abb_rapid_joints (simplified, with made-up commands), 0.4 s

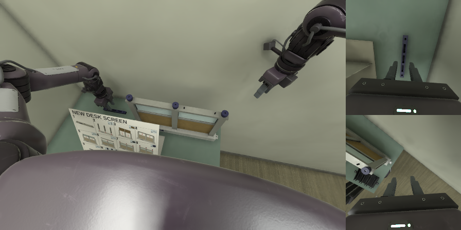R joints 124 45 -126 97 -76 21 97, 508 -270 358, 0 -1 -100, 65 -76 0, 38. L joints 76 55 -118 62 -51 10 11, 482 481 70, 0 0 -100, 100 -1 0, 32. Torso joints 939. Base. Camera 121 13 772, 47 9 -88, 19 -98 0
T_ROB_R: MoveAbsJ [123.6,44.9,-126.0,97.2,-76.4,21.3,96.6], v10, fine, tool0;
T_ROB_R: g_MoveTo 38.0;
T_ROB_L: MoveAbsJ [76.2,55.5,-117.8,61.7,-51.2,10.1,11.1], v10, fine, tool0;
T_ROB_L: g_MoveTo 31.9;
Set_torso [939.2];
Set_base [0.0,0.0,0.0];

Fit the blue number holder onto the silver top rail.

T_ROB_R: MoveAbsJ [123.6,44.8,-126.0,97.1,-76.4,21.3,96.6], v10, fine, tool0;
T_ROB_L: MoveAbsJ [73.9,53.7,-117.6,58.8,-49.7,11.0,11.5], v40, fine, tool0;
Set_base [0.1,0.0,0.0];
